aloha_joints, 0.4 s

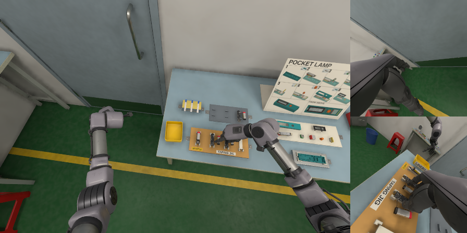R joints -13 37 108 67 -70 -61, 354 -342 853, 0 0 -100, 41 91 0, 25, tips 16 35 125, 26 102 126, 5 47 122, -11 40 66, -27 37 59. L joints 33 -1 52 150 50 -150, 663 218 833, 3 20 -98, -93 -34 -10, 96, tips 15 12 123, 26 -105 124, 5 -106 125, -16 -106 122, -40 -102 103. Torso joints 554. Base. Camera 218 -18 1645, 40 -12 -91, -29 -96 0
[0.576, -0.018, 0.906, 2.619, 0.871, -2.623, 1.00, 0.015, 0.012, 0.123, 0.026, -0.105, 0.124, 0.005, -0.106, 0.125, -0.016, -0.106, 0.122, -0.040, -0.102, 0.103, -0.234, 0.638, 1.878, 1.167, -1.229, -1.056, 0.26, 0.016, 0.035, 0.125, 0.026, 0.102, 0.126, 0.005, 0.047, 0.122, -0.011, 0.040, 0.066, -0.027, 0.037, 0.059, 0.554, 0.000, 0.000, 0.000]

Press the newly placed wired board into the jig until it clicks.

[0.572, -0.017, 0.917, 2.623, 0.878, -2.629, 1.00, 0.015, 0.012, 0.123, 0.026, -0.105, 0.124, 0.005, -0.106, 0.125, -0.016, -0.106, 0.122, -0.040, -0.102, 0.103, -0.234, 0.638, 1.865, 1.174, -1.225, -1.063, 0.19, 0.015, 0.042, 0.122, 0.026, 0.100, 0.127, 0.005, 0.050, 0.124, -0.011, 0.040, 0.063, -0.027, 0.037, 0.057, 0.553, 0.000, 0.000, 0.000]
